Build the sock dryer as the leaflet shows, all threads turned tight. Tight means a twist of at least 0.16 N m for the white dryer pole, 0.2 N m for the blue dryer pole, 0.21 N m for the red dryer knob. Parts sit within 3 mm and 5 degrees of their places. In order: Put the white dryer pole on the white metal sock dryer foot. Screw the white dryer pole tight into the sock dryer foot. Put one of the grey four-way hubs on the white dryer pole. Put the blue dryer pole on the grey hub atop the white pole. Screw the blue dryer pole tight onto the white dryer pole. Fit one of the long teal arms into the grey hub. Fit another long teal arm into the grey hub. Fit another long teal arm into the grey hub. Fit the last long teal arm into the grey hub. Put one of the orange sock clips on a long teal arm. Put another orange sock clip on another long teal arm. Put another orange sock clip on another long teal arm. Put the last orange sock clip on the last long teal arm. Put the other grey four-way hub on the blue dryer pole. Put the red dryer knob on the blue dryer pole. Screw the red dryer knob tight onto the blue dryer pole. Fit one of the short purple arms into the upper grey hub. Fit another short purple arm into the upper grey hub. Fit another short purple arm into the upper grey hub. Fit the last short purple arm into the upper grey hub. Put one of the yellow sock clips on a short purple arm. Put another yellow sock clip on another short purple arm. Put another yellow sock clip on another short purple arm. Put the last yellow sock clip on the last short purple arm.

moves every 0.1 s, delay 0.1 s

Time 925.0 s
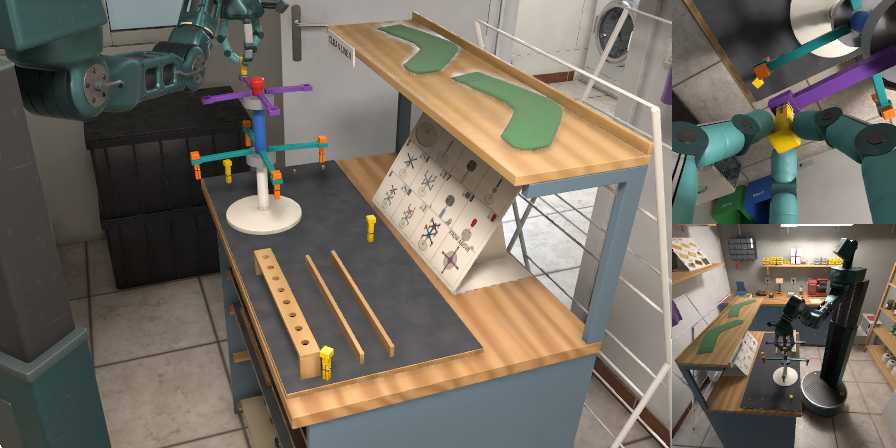C530 R448617633498600502439500421017t500483653i514508652m485509653e425603570

R500511499t500507497m507493496
R500508500i498498499m507493496
R500507500i498498499m507493496
R500505500t500506497i498498499m507493496
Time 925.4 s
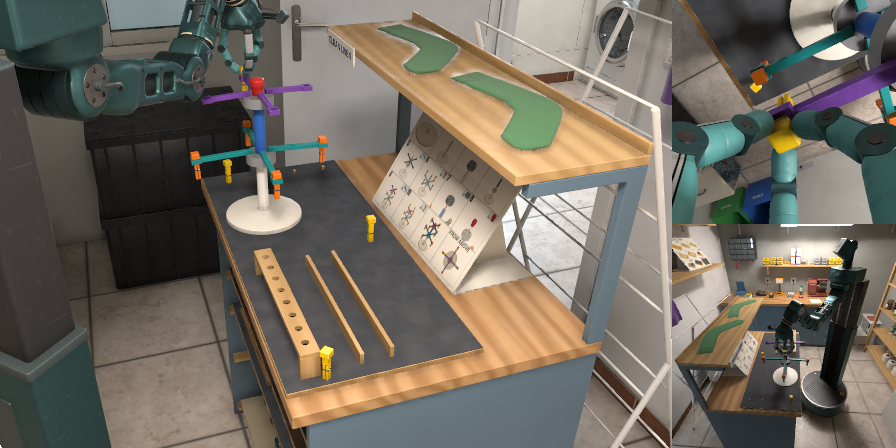C530 R448622633498600502439500421017t500483653i514508652m485509653e424606569

R500503500t500505498i498499499m505495497
Rt500501499i499500500m502498499
Rt500499500i501500500m499500500
Rt500499500i502501500m499501500
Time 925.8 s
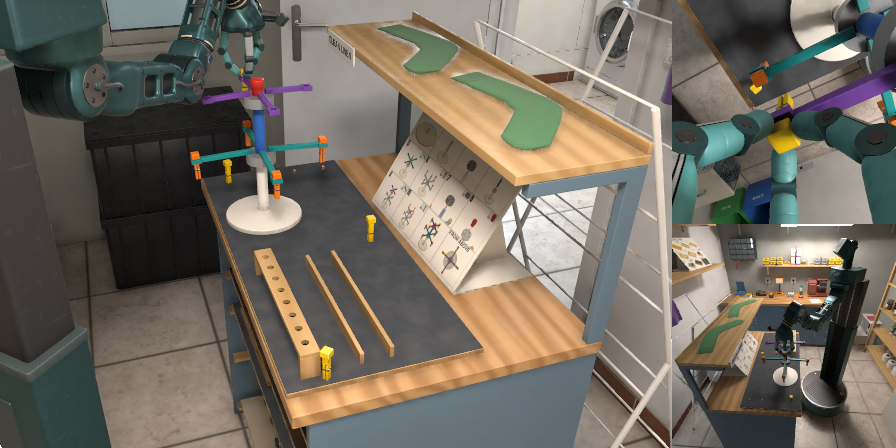C530 R448622633498600502439500421018t500482653i513508652m484509653e424607569

Rt500498500i503502500m498501500
Rt500498500m498501500
Rt500495500i507504501m496502500
Ri508505502
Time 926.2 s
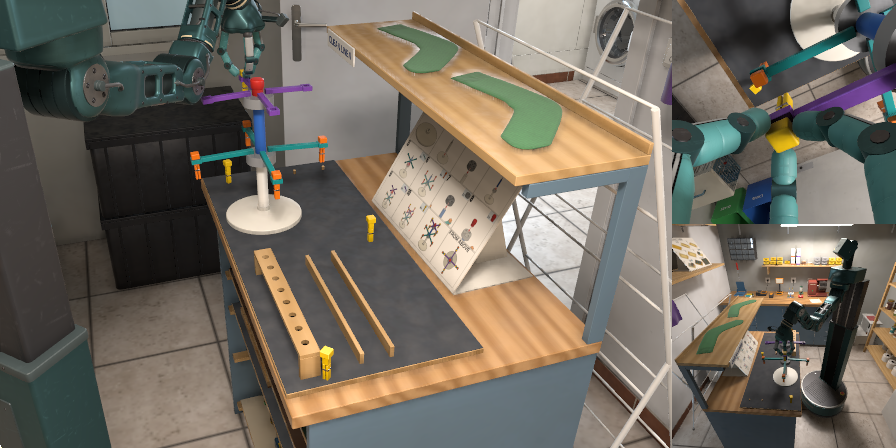C530 R448623633498600502439500421022t500480653i514508651m482510653e424607569

Ri509505502m498501499
Ri508505502
Ri508504502
hold
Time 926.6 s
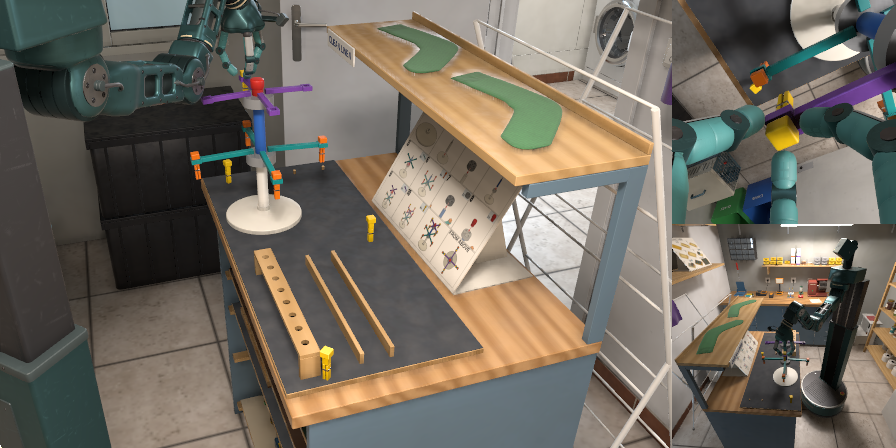C530 R448623633498600502439500421030t500476653i520511651m480512652e424607569

Ri506503502
Ri505503502
hold
Ri504502503
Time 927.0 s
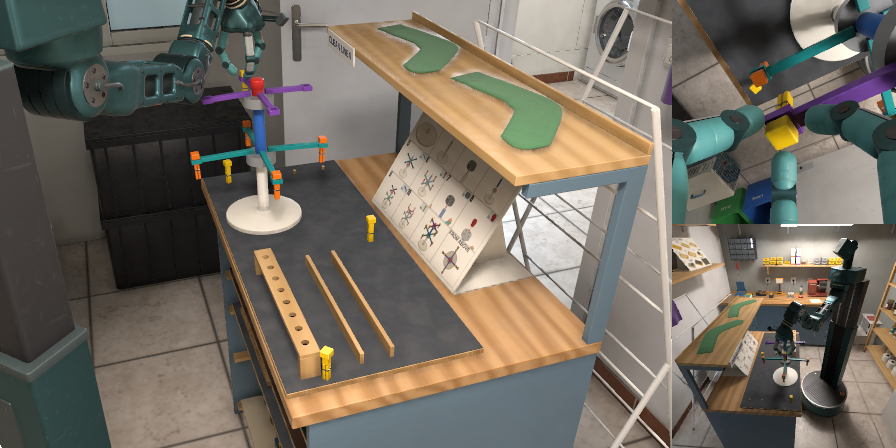C530 R448622633498600502439500421032t500476653i522513652m479512652e424607569

hold
hold
Ri503502502
hold
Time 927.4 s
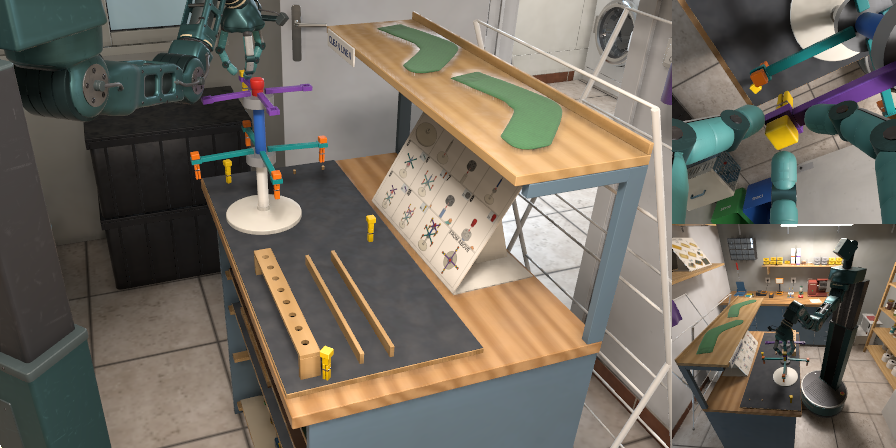C530 R448622633498600502439500421032t500476653i522512653m479512652e424606569

hold
hold
Ri503502502
hold
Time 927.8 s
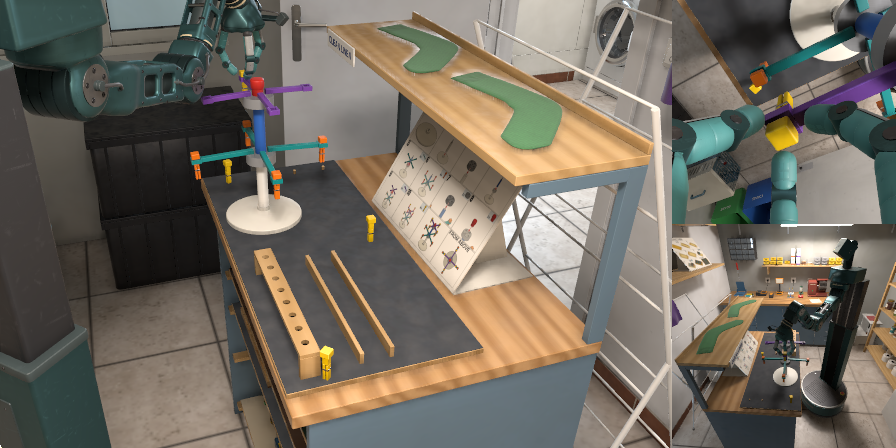C530 R448622633498600502439500421032t500476653i521512653m479512652e424606569

hold
hold
Ri503502502
hold
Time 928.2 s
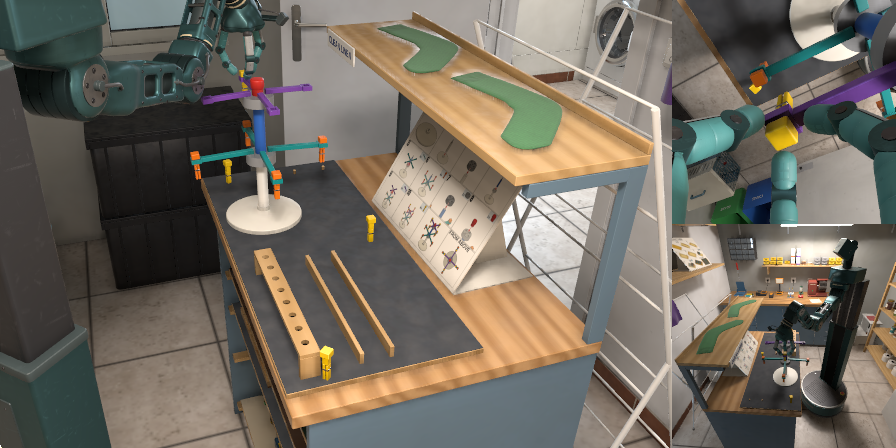C530 R448622633498600502439500421031t500476653i521512653m479512652e424606569

hold
hold
Ri503502501
R500501500
R501489500500501500500
